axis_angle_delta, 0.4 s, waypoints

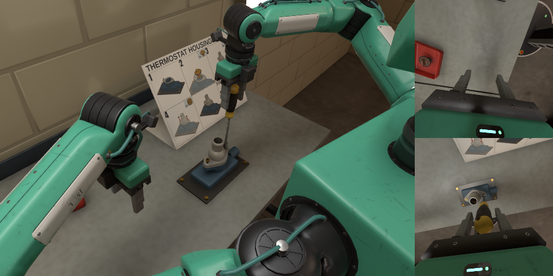R 487 -20 269, 0 0 -100, 20 -98 0, 52. L 376 338 221, 1 0 -100, -97 -25 -1, 60. Base. Camera -11 444 738, 58 -46 -67, -57 -82 6

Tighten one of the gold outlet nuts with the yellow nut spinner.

right position: 0.0 -0.1 0.0; rotation: 0.00 -0.01 1.00 34.8
left position: 0.0 0.0 0.0
